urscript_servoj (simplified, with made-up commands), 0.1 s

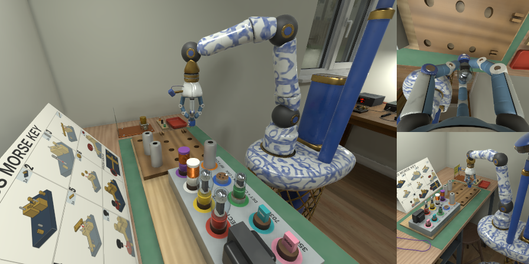R joints -1 11 -24 99 4 71 85, 446 -143 158, -1 -1 -100, -33 -95 2, 21, tips 0 -15 145, 18 11 145, -17 10 146. Torso joints 577. Base. Camera 704 531 434, -36 -83 -44, -92 39 1
servoj([-0.0145, 0.1956, -0.4129, 1.7348, 0.0627, 1.2346, 1.4896])
rq_move(217)
set_thumb([0.000, -0.015, 0.145])
set_index([0.018, 0.011, 0.145])
set_middle([-0.017, 0.010, 0.146])
set_torso([0.577])
set_base([0.000, 0.000, 0.0000])

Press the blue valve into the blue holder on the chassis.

servoj([-0.0496, 0.1504, -0.3430, 1.6965, 0.0380, 1.3144, 1.2514])
rq_move(198)
set_thumb([0.000, 0.019, 0.120])
set_index([-0.023, -0.013, 0.107])
set_middle([0.024, -0.014, 0.106])
set_base([0.000, 0.000, -0.0002])
